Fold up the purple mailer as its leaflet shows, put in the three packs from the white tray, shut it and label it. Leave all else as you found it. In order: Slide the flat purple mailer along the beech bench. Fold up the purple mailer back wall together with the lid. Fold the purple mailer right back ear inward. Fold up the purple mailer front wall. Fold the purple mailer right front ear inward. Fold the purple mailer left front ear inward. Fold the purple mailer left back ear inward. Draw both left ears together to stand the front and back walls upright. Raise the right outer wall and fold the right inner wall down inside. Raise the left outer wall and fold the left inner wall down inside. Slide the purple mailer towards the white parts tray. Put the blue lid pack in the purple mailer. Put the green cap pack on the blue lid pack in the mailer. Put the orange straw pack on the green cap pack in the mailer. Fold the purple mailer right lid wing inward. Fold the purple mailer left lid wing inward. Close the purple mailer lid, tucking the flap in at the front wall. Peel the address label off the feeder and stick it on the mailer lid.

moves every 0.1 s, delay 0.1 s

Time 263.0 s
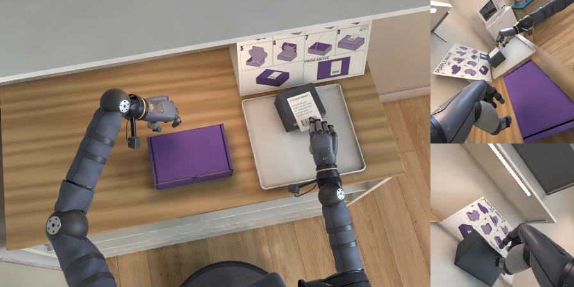C571 R574808369497550587483414549007t516532625i515563626m506543574r490540566l479539560e598814238 L467793361500600500404500471017t515476624i515431626m506456574r490460566l479461560e416757284

Rt500505500i501494500
Rt500505500i501493500
Rt500505500i501493500
Rt500505500i501494499
Rt500503500
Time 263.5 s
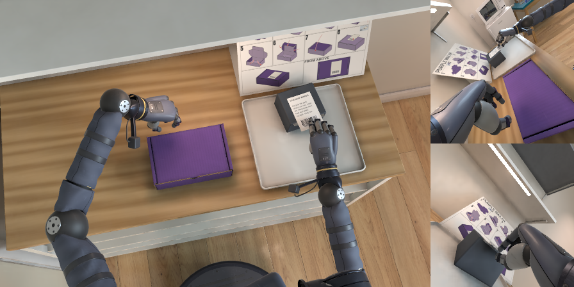C571 R574808369497550587483414549000t515538625i516555627m506544574r490540566l479539560e599814239 L467793361500600500404500471017t515476624i515431626m506456574r490460566l479461560e416757284

Rt501506497i501492497m500500499l500500499
Rt502512495i502488495m500500497r500500497l500500497
Rt502516493i503485494l501500497
Rm500500497r500500497
Rm500500497r500500497l501501498
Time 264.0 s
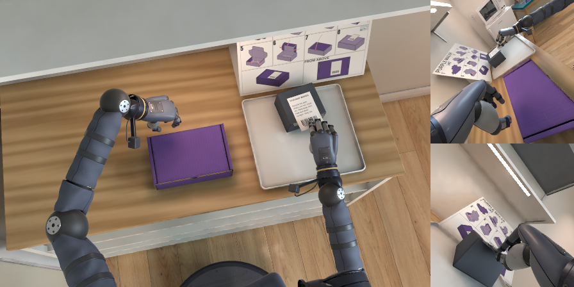C571 R574807369497549587483414548000t516539624i518552626m506544572r490540563l479539557e599814239 L467793361500600500404500471017t515476624i515431626m506456574r490460566l479461560e416757284

R499500499t500514495m500500497l501500498
R498496500i500484493m500500497r500500497l500500498
R498492501t500512496m500500497r500500497l500500498
R497488503
R497484505t500513495m500500497r500501497l500501498e519492512
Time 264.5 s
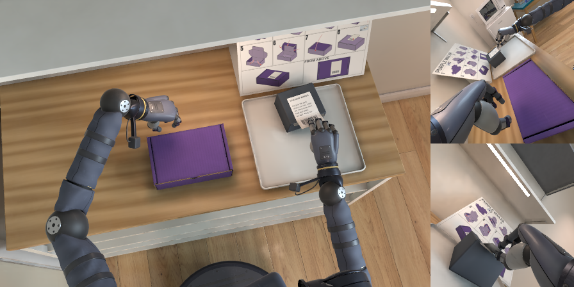C571 R574805369497550587483414549000t517541624i522551626m506544567r490540559l479540554e600814240 L467793361500600500404500471017t515476624i515431626m506456574r490460566l479461560e416757284

R496480506
R496479508t501513495m500500497l500501498
R495480510
R496478511t503511496m500501498r500501499
R496479511t504506498i496491496l500501499
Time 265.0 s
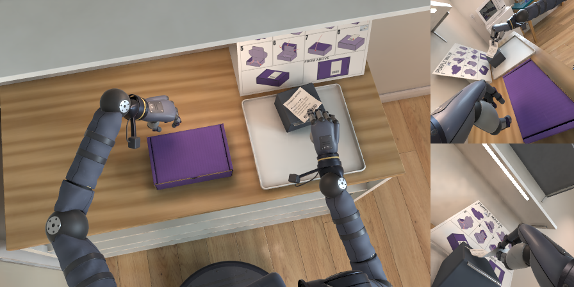C571 R572795374497550587483414549000t515543623i523550625m506544564r490541557l478541552e609810248 L467793361500600500404500471017t515476624i515431626m506456574r490460566l479461560e416757284

R497479510t505504499i496493497r499502499
R498478507
R499476502t506506498i499493497
R500477499
R500485498t507507498
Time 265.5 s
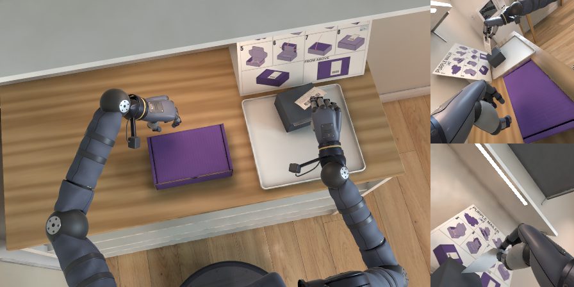C571 R571783377497550587483414549000t513541623i517551625m506545563r490543556l478542551e616804258 L467793361500600500404500471017t515476624i515431626m506456574r490460566l479461560e416757284

Rt507508498i501493498
hold
R500500500t507509497i501492497
R497500499
R481499491500501500500e490507501
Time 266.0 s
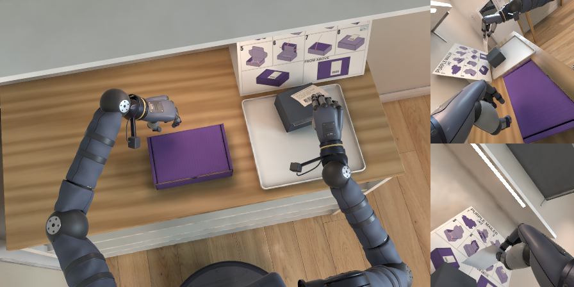C571 R570780377497550587483414549000t515541624i517551626m506545563r490543556l478542551e619802259 L467793361500600500404500471017t515476624i515431626m506456574r490460566l479461560e416757284

R463499483500502500500i502491497e476516501
R453500480500502500500t506509497e465522501
R451500479500502500500i502490496e460523500
R452500479500503500500t505510497i501489496e458521499
R453499479t505511496
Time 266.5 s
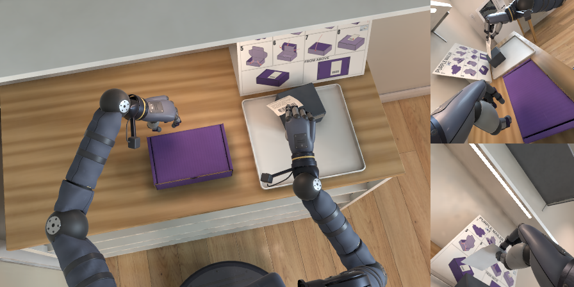C571 R550780368500550587484414549000t516541624i518551626m506545563r490543556l478542551e605810260 L466793361500600500404500471017t515476624i515431626m506456574r490460566l479461560e416757284

R453500479500502500500
R453500479500502500500e454513494
R452500480500502500500e465507504
R453500480500502500500t505512495i502488495e478501516
R454500480500503500500t503512495i502487494e482498524
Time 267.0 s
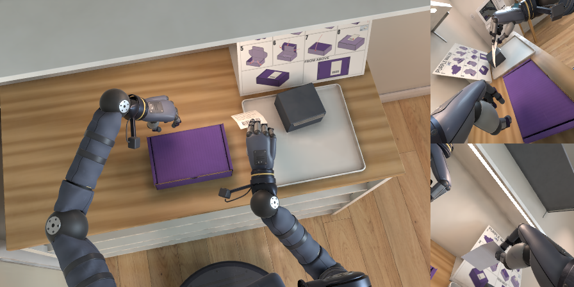C571 R525780357504550587487414550000t517541624i517552626m506545563r490543556l478542551e582818258 L466793361500600500404500471017t515476624i515431626m506456574r490460566l479461560e416757284

R453500480e480495528
R452500479500502500500i502487495e476494527
R453501479500502500500e466497516
R456502481500502500500e460499503 Le498497500
R460503485499502500500e462499496
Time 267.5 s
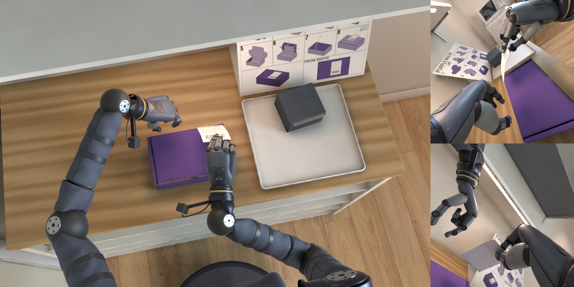C571 R500781346508549587489414550000t518542623i517552626m506545563r490543556l478542551e570816270 L467793361500600500404500471017t515476624i515431626m506456574r490460566l479461560e416757284

R468506492
R477510499500501500500
R489508502t501512496
hold
hold
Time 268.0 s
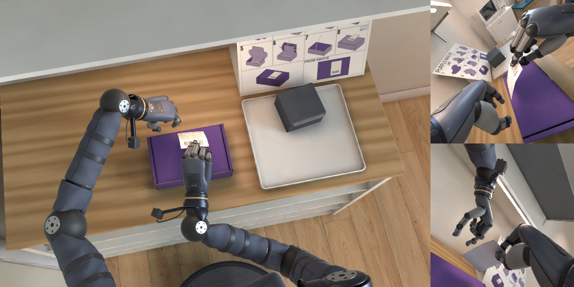C571 R487784343510549586490414550000t517541624i517552626m506545563r490543556l478542551e556815269 L466793361500600500404500471017t515476624i515431626m506456574r490460566l479461560e416756284

hold
hold
R500501500
hold
hold
hold
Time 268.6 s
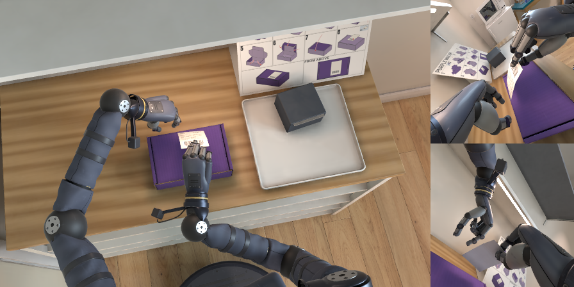C571 R488784343510550586490414550000t517542624i516552626m506545563r490543556l478542551e556816269 L467793361500600500404500471017t515476624i515431626m506456574r490460566l479461560e416756284

R501512504501497495500 L512501501
R501523507501495491500 L524502503
R502522506501496494500t500511495i502486494 L531503504
R501515502 L529503504
R500511496 L520506501
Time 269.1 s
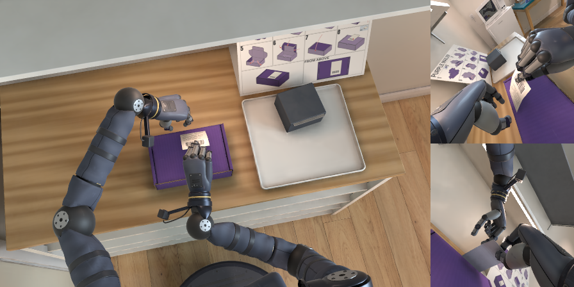C571 R488791346510548587481415549000t517541624i516551625m506545563r490543556l478542551e562816270 L476794362500600500404500471017t515476624i515431626m506456574r490460566l479461560e420756286

R501509492 L511510498
R502510491 L508512497
R502511491 L508511497
R502512492 L509511498
R501512493 L508511498
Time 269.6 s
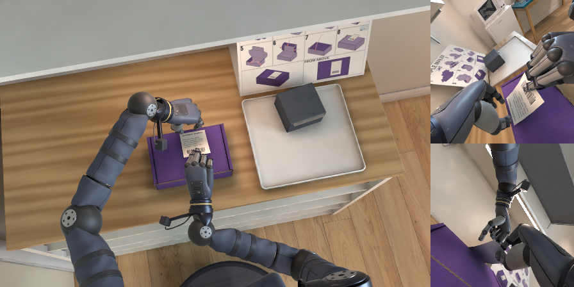C571 R489797342510548587481415548000t517541623i517551625m506545563r490543556l478542551e564817267 L483799361500600500404500471017t515476624i515431626m506456574r490460566l479461560e423759288

R501512494 L505513498
R501513495e505501499 L501515498
R501513495500500499500 L500515499
R501512496 L500513500
L500511500
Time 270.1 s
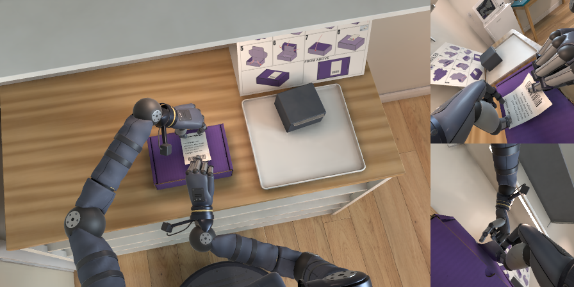C571 R489804339510547588480415548000t517541623i517551625m506545563r490543556l478542551e567818265 L484806360500600500404500471017t515476624i515431626m506456574r490460566l479461560e424763287

R500503500t499512496 L500508498
L501508492e493502495
L502508484i500498500
L503508479
L503509479i501498500
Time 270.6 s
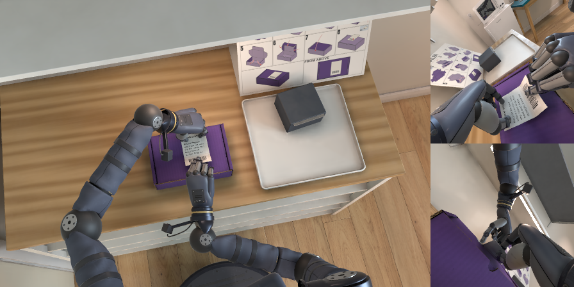C571 R489805338510547588480415548000t516541624i517551625m506545563r490543556l478542551e567818264 L485807357500600501404501471016t514475624i515432625m506456574r490460566l479461560e422764285

L502509486t502500501
hold
Lt504496500i501505500m500500499r500500499l500500499
Lt504492498i501510498m500500497r500500497l500500497
Lt504490498i501511498l501500497
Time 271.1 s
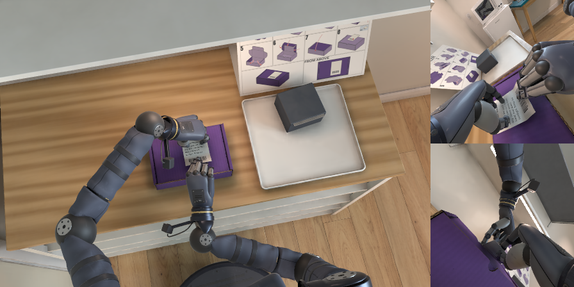C571 R489805338510547587480415548000t516541624i517551625m506545563r490543556l478542551e567818264 L486808353500600501404500471016t511474624i515431625m506456574r490460566l479461559e419765283

Lt504493499i501508498m500500497r500500497
Lt502500501i501503500m500500497r500500497l501499497
R499499501 Lt501504501i500501500m500500497
Lt501505502i500499501m500500497r500499497
Lt501506502i500498501r500499499
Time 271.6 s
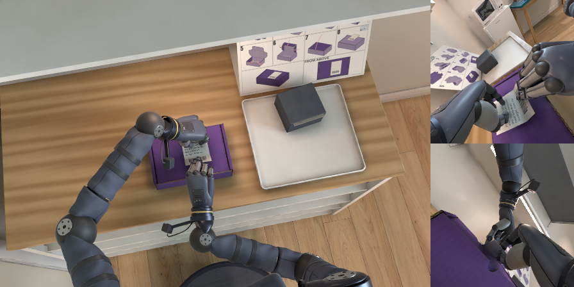C571 R489805338510547587480415549000t516541624i517551625m506545563r490543556l478542551e567818264 L486808353501600501404501471005t514466622i515436624m507456569r490460561l479460555e419765283

Lt501507502m499500500r500499500l500500501
Li500497501m500500502r500500502
Rt499506498i501493497 Lm500500503l500501502
Rt501500500i500499500 Lt501508502i500496501m500500503r500500502l500501502
Rt500498500i500502500 Lr500500502
Rt500497500i500503500 Lm500500502l500500502
Rt500497500i500504500
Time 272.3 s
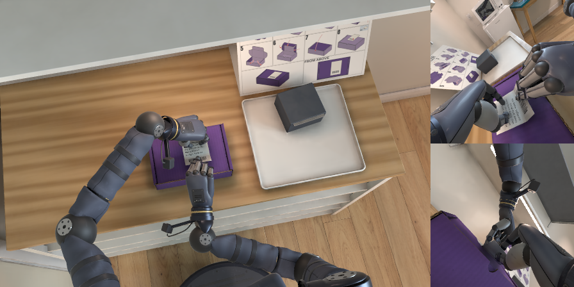C571 R489805338510547587480415548000t516539624i517552625m506545563r490543556l478542551e567818264 L486808353500600501404501471007t514467623i515435624m506456571r490459563l479461557e419765283

Rt500492500i499510500m500500502r500499502l500499501 Lr500500501
Rt499490500i498510500m500497504r501497503l501498505
Rt499489500m500499507r500498506l500499503 L499508498
Rt498491500i499504500m500500504r500499504l501498505
Rt498494500m500500503r500500503l501499504 Lt501506501
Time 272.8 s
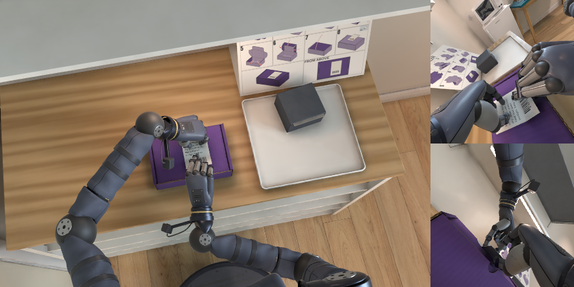C571 R489805338510547588480415548010t516528624i515563625m507543568r490540560l478541554e567818264 L486808353500600501404501471008t514469623i515434625m507456572r490459564l479461558e419765283

Rm500500502r500500502 Lm500500501
Rt497495500r500500502l501499502
R501501499m500500502r500500502l500500502
R501499497t497495501m500500502r500500502
R502498493m500500502r500500502
R503496489t497496501m500500502r500500502
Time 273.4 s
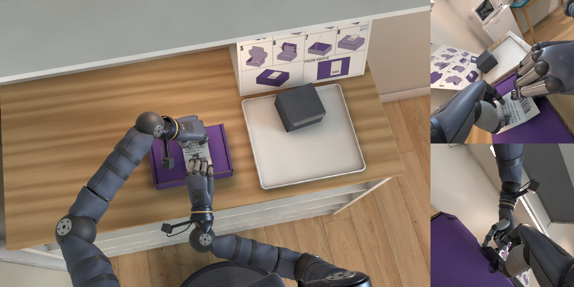C571 R489805338510547588480415548012t516527624i515564625m507543571r490540564l479539559e567818264 L486808353500600501404501471010t514471623i516434625m507457573r490459564l479461558e419765283

R503496485t497498500m500500502
R503496482t496500500
R503496479t496502500m499501502
R504498479t500505500
R503500485t502505500
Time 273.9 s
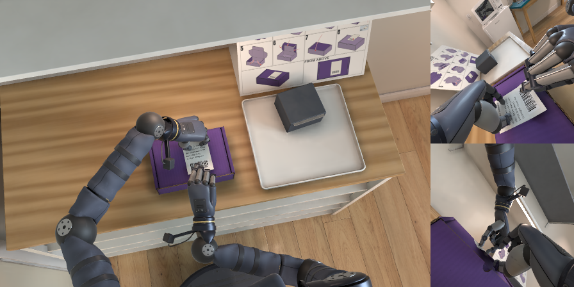C571 R491803330510547588480415548015t513524625i515564625m507543573r490540566l478539560e569819260 L487808352500600500404501471011t517472624i516434625m507457573r490459564l479461558e419765283

hold
hold
Rt501501500
hold
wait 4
R502500493t500492500i500508500 L499508493
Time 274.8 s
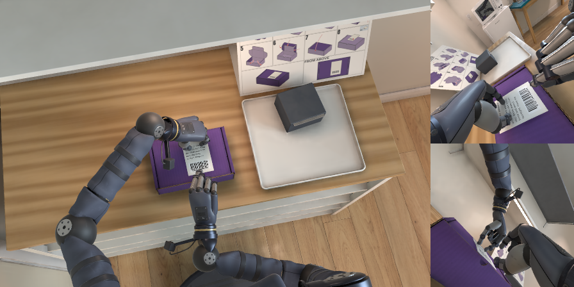C571 R492802326510547588480415548010t515529625i515564625m506543574r490540566l479539560e570819257 L487808352501600500404501471011t517472624i516434625m507457573r490459564l479461558e419765283

R505498485500499500500t500488500i500513500 L501508486500499501500
R506497481 L503508480
R507496480500499500500e510500493 L504507478
R507496480500499500500 L505507478498500500500
R507496482500499500500 L504507480499499500500
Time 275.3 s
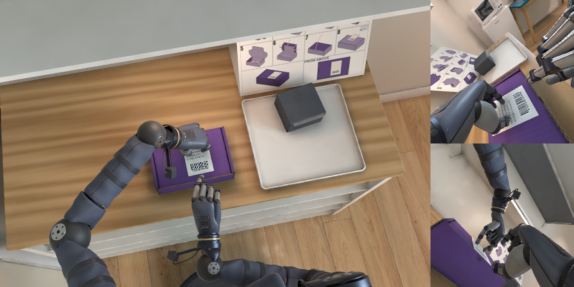C571 R494801319509547588480415548027t515518625i515577625m506544575r490540566l479539560e573820253 L488808346500600501405501470013t513473624i515433625m507456573r490459564l479461558e415767280

R508496489 L505506480
R509494497 L504506479
R510492501 L505505480498499501500
R510492501 L504504481
R510492501 L502500487499500500500
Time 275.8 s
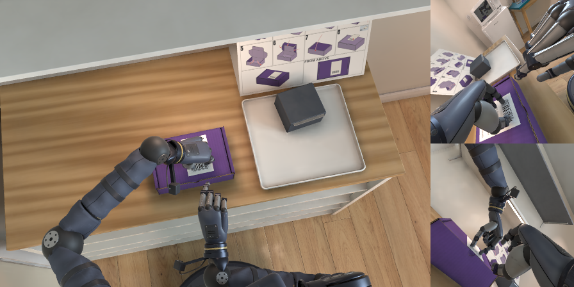C571 R498798314508547588479415548029t515517625i515577625m506544575r490540566l479539560e577819251 L490808336500600501405500468014t514474624i515432625m507456573r490459564l479461558e411768275

R510492500 L499493495e495494499
R510493500 L493477503500499499500t500501500i500499500m500500501r500500502l500500501
R510493500 L485464506501498498500
R510493500 L474462504502497496500
R510492500 L465465500502495494500
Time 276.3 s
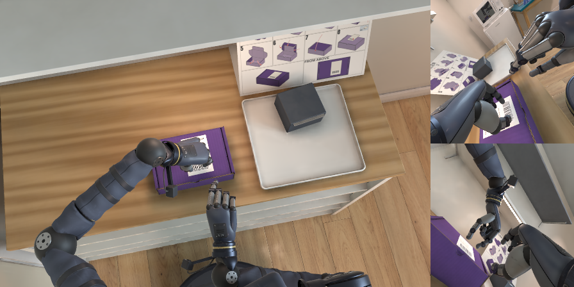C571 R504794314508547588479415548029t515517625i515577625m506544575r490540566l479539560e581819251 L488800334502600501406502467016t515475624i515431625m507456574r490459566l478461559e407764274

R509492500 L459469497502494493500
R509493500 L459473496503494493500
R506495500 L474484498502496495500
L491494499
hold
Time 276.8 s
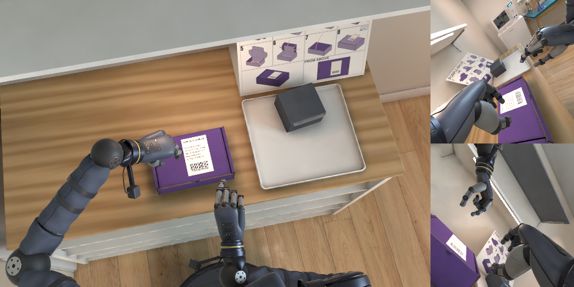C571 R508790314508547588479415548029t515517625i515577625m506544575r490540566l479539560e585819250 L470784334513599507410514459016t515475624i515431625m507456574r490459566l478461559e395760262

hold
hold
hold
R500500499
R500500499 L501501500
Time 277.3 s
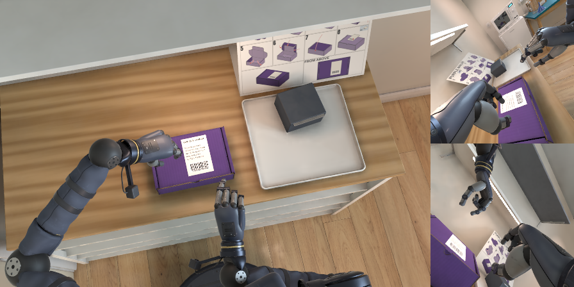C571 R508790314508547588479415548029t515517625i515577625m506544575r490540566l479539560e585819250 L470784334513599506410514459016t515475624i515431625m507456574r490459566l478461559e395760262

hold
hold
hold
hold
hold
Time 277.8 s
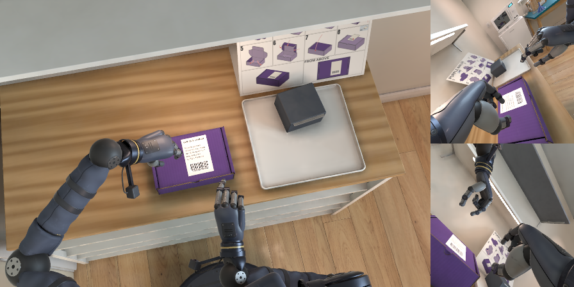C571 R508790314508547588479415548029t515517625i515577625m506544575r490540566l479539560e585819250 L470785334513599506410514459016t515475624i515431625m507456574r490459566l478461559e395761262

hold
hold
hold
hold
hold
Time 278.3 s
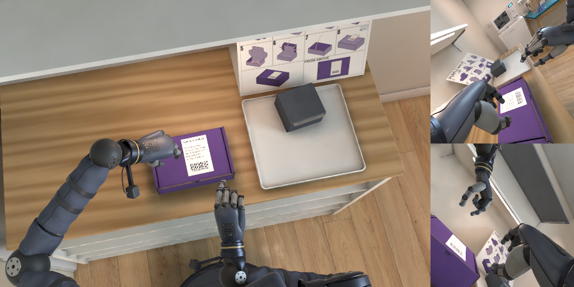C571 R508790314508547588479415548029t515517625i515577625m506544575r490540566l479539560e585819250 L470785334513599506410514459016t515475624i515431625m507456574r490459566l478461559e395761262

done
